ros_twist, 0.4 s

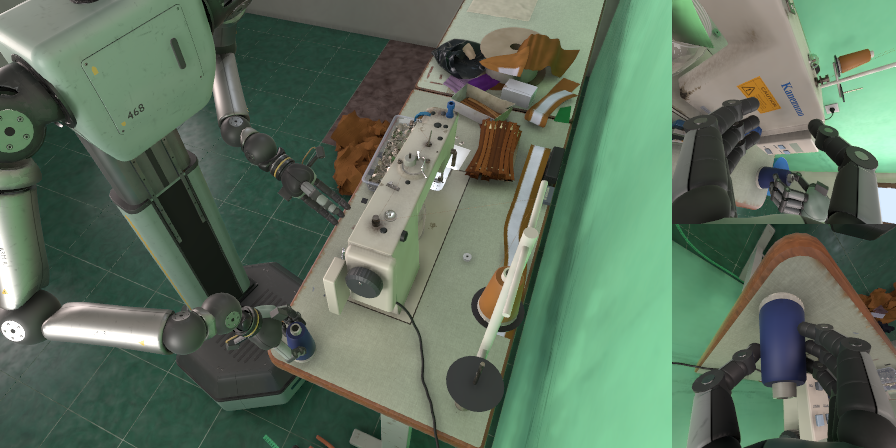R 444 -84 69, 26 42 -87, -86 51 0, 47, tips 0 -34 144, 23 24 146, 0 31 146, -23 23 146. L 372 164 218, 96 -1 -28, 25 -47 85, 57, tips 0 38 145, 23 -36 146, 0 -37 147, -23 -36 147. Camera 868 -327 1084, -43 42 -80, 77 63 -8

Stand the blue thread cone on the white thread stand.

right_twist: {linear: {x: -0.001, y: 0.001, z: 0.012}, angular: {x: 0.00, y: 0.00, z: 0.00}}
right_gripper: {position: 0.031}
right_thumb: {thumb_x: 0.000, thumb_y: 0.006, thumb_z: -0.002}
right_index: {index_x: 0.000, index_y: -0.006, index_z: -0.001}
right_middle: {middle_x: 0.000, middle_y: -0.005, middle_z: -0.001}
right_ring: {ring_x: 0.000, ring_y: -0.005, ring_z: -0.002}
left_twist: {linear: {x: 0.000, y: 0.000, z: 0.000}, angular: {x: 0.00, y: 0.00, z: 0.00}}
left_gripper: {position: 0.057}
left_thumb: {thumb_x: 0.000, thumb_y: 0.000, thumb_z: 0.000}
left_index: {index_x: 0.000, index_y: 0.000, index_z: 0.000}
left_middle: {middle_x: 0.000, middle_y: 0.000, middle_z: 0.000}
left_ring: {ring_x: 0.000, ring_y: 0.000, ring_z: 0.000}
